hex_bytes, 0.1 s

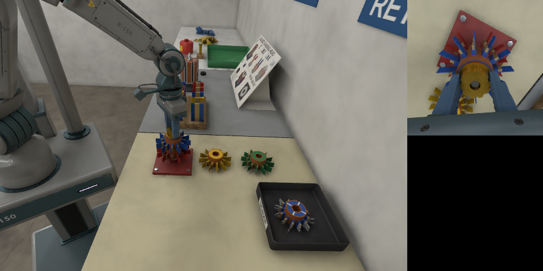R -82 411 566, 0 100 0, -53 0 85, 36. Base. Camera 551, 3 60 80, 100 -4 0

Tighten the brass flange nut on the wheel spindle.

8008027F57F08167098C3800800800
